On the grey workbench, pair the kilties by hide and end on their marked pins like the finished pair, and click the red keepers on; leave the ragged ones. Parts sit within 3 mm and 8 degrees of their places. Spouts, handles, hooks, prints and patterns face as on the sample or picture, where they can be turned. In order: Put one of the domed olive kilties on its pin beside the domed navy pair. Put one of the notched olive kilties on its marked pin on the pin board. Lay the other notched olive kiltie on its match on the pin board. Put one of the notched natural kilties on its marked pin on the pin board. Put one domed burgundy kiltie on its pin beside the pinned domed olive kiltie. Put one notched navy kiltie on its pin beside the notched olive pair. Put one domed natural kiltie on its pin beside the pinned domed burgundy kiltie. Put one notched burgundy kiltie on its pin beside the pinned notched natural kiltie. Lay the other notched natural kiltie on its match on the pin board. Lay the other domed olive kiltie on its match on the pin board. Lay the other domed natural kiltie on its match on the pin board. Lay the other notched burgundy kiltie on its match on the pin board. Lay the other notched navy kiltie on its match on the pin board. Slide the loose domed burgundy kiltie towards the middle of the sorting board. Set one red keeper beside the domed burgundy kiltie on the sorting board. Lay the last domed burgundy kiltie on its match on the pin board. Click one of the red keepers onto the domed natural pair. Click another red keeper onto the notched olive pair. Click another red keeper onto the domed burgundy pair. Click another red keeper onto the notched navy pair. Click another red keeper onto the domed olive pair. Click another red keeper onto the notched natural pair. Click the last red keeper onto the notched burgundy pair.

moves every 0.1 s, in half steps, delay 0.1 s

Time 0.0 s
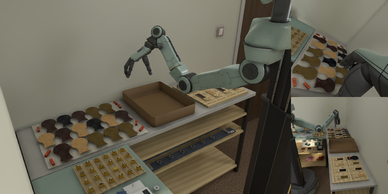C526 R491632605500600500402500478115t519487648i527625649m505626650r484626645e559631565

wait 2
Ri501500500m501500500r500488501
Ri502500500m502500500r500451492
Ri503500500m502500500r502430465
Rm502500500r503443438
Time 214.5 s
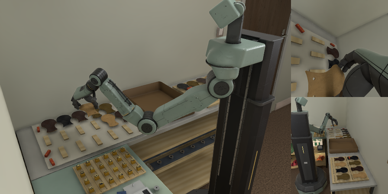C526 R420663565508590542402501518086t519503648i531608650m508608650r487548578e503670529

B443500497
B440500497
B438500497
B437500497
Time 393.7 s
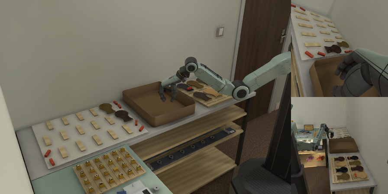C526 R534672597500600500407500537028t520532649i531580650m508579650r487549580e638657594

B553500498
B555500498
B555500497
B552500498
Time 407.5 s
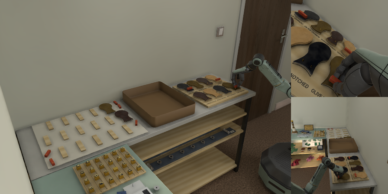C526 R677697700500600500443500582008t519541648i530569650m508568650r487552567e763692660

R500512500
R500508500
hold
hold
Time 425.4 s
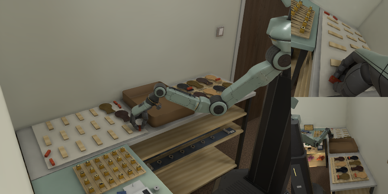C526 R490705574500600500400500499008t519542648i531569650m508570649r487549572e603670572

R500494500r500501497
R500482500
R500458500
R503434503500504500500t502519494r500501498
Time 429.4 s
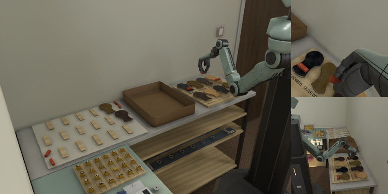C526 R615672715500600499439501579008t519542648i531569650m508570649r487551567e654673632

R553500555503510500500
R537500540502508499500
R518500521
hold
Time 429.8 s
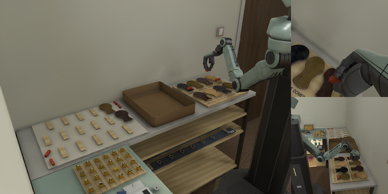C526 R625672726500600499445501583008t519542648i531569650m508570649r487551567e659668638

hold
hold
hold
R510516502
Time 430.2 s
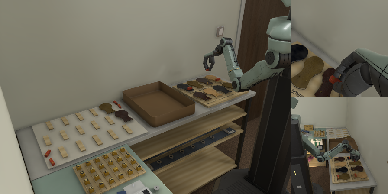C526 R625672726500600500445500583008t519542648i531569650m508570649r487551567e659668638

R517534504500502500500
R517556504501504502500
R511570504501506502500
R506574500
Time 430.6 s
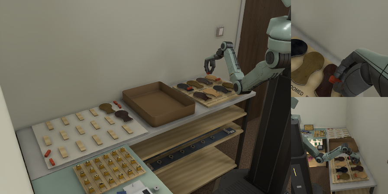C526 R628682727500600500446500584008t519542648i531569650m508570649r487551567e661671635

R502568499500502500500
R499552498
R499534498
R500516500
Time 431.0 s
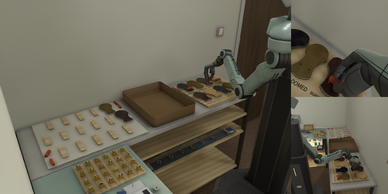C526 R629695727500600500448500585008t519542648i531569650m508570649r487551567e663677630

R500504500
hold
hold
R500500500500502500500
R502502499
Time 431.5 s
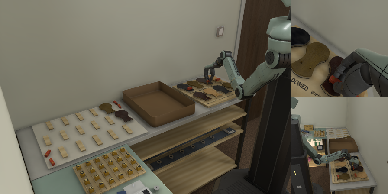C526 R629696727500600500448500585008t519542648i531569650m508570649r487551567e663677629

R502506499
R500510500
R500512500
R499512498
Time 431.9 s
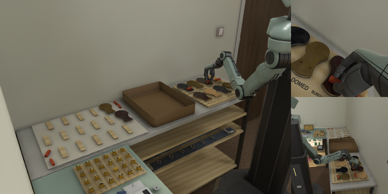C526 R629697727500600500449500586008t519542648i531569650m508570649r487551567e663678628

hold
R500504500
hold
R500502500
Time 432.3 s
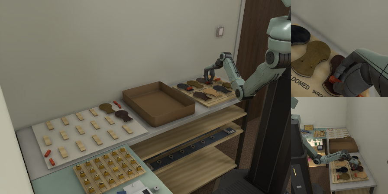C526 R629699727500600500449500586008t519542648i530569650m508570649r487551567e663678628

hold
R500506500
R500510500
R500512500
R500514500
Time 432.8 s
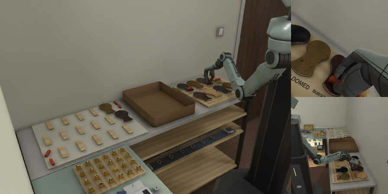C526 R629699727500600500449500586008t519542648i530568650m508570649r487551567e663678627

R500514500
R500514500499500498500
hold
hold
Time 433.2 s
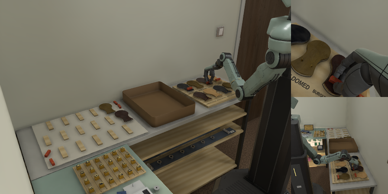C526 R629700727500600500449499586008t519542648i530568650m508569649r487551567e663678627

R500506500
R500498500
R500498500
R500496500
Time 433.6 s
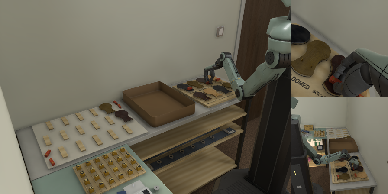C526 R629699727500600500449500586008t519542648i530568650m508570649r487551567e663678628

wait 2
Rt502514496i499492497m500493497
Rt500505499i500497499m500498499
Rt500499500i500501500m500501500
hold
Ri500501500m500501500
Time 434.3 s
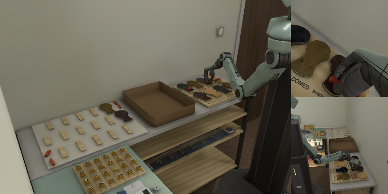C526 R629699727500600500449500586010t519540648i531569650m508570649r487551567e663678628

Rt500500499i500501500m500501500
Rt500499500i500502500m500502500
Rt500499500
Rt500499500
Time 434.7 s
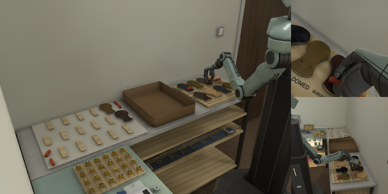C526 R629699727500600500449500586014t518539648i531571650m508572650r487551567e663678628

R502496499t500496500i500506500m500505500r500499502
R502490499t501495500i500507500m500506500r500498506
R500480500i500506500m500505500r500497508
R499470498t501499500i500502500m500501500r500498508
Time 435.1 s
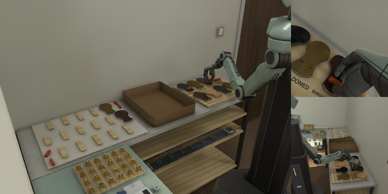C526 R629698727500600500449500586023t519535648i531576650m508577650r487550570e663678628

R494446500500492500500t500498500i500503500m500503500r500500506
R486424496500482500500r500500504
R463420487500474500500m500502500
R436430478500470500500
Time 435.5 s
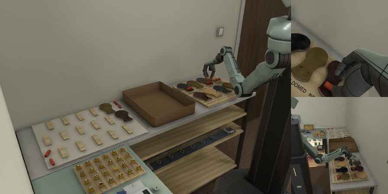C526 R627686727500600500443500582029t519532648i531580650m508581650r487548578e662674633

R416446473500466500500
R404464469498466501500
R400478467497466500500
R399486469500466500500
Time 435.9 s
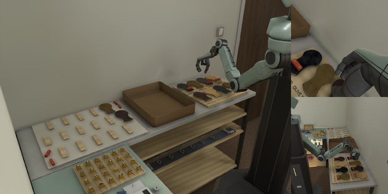C526 R610674721500600500424500566030t519532648i531581650m508581650r487548579e654667638

R399492469500466500500
R399498466498466501500r500500501
R399500466500466503500
R400500467500466503500
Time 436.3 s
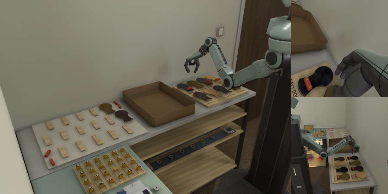C526 R587672713501600500410501543030t519532648i531581650m508581650r487548579e644662639

R399498469500468500500
R399500469500468500500
R399500466500466503500
R406500468500468503500
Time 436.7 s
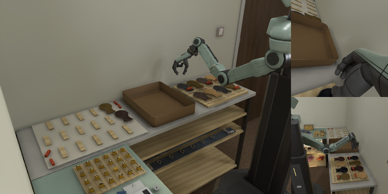C526 R564672706501600500402501518030t519532648i531581650m508581650r487548580e632655640

R422498474501474502500
R442498482501482502500
R471498491501490502500
R493500498
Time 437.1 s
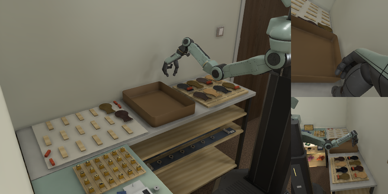C526 R546672700501600500400501497030t519532648i531581650m508581650r487548580e622645640

hold
hold
hold
B506500499
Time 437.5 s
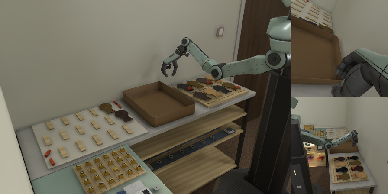C526 R546672699501600500400501496030t519532648i531581650m508581650r487548580e622645640

B517500498
B529500496
R493500495500500500500 B538500494
B546500492
